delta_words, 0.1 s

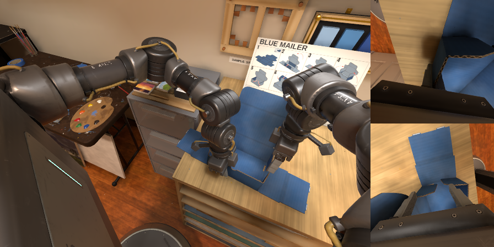R 280 521 287, -5 100 -8, -54 -10 -84, 81. L 124 587 276, 21 97 -12, 53 -1 85, 3. Base. Camera 584, -2 76 65, 100 3 0

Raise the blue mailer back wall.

R left 11 down 7 near 18 tipleft 1 close 8 L down 15 away 1 tipnear 1 ccw 1 tipleft 1 close 3
